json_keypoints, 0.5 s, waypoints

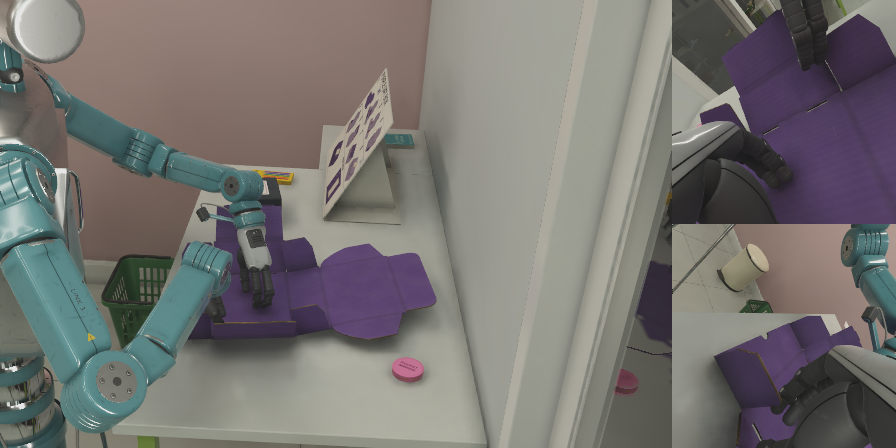R 379 -124 64, 27 4 -96, -3 100 4, 26, tips 15 27 125, 21 68 125, 4 67 125. L 473 13 17, -5 -2 -100, -20 98 -1, 48, tips 15 -18 124, 21 -79 125, 4 -83 124. Base. Camera 171 -1347 933, 29 83 -47, 95 -30 5
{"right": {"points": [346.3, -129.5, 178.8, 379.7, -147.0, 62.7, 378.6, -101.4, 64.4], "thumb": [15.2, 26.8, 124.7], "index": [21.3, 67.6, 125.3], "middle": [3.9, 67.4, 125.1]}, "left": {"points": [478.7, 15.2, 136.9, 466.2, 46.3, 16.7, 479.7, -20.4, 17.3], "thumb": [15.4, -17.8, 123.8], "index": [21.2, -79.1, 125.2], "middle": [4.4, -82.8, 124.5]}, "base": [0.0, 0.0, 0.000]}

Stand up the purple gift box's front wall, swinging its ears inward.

{"right": {"points": [347.3, -129.1, 178.4, 380.3, -137.8, 62.6, 379.6, -109.8, 63.6], "thumb": [15.1, 36.7, 124.7], "index": [21.3, 58.7, 125.3], "middle": [3.9, 58.0, 125.1]}, "left": {"points": [478.9, 18.3, 128.9, 464.9, 51.9, 9.3, 479.1, -17.4, 9.0], "thumb": [15.2, -14.6, 124.4], "index": [21.1, -78.7, 125.2], "middle": [4.2, -80.7, 124.8]}}
